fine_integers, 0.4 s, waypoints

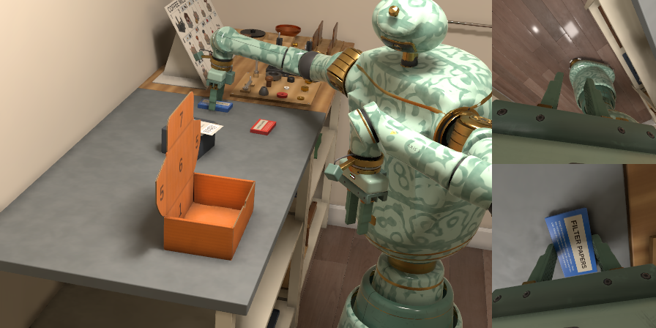R 236 -762 876, 7 -8 -99, -67 -74 1, 55. L 382 263 1011, 1 0 -100, -1 -100 0, 34. Base. Camera 1220 1412 1781, -41 -81 -42, -90 43 5
23579,-76180,87582,28852,-11113,1514,5513,38244,26296,101144,-31406,179,-137,3376,0,0,0

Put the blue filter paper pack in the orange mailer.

23797,-75809,94802,28861,-11095,1532,4891,38245,26310,101133,-31408,179,-135,3375,3,6,1
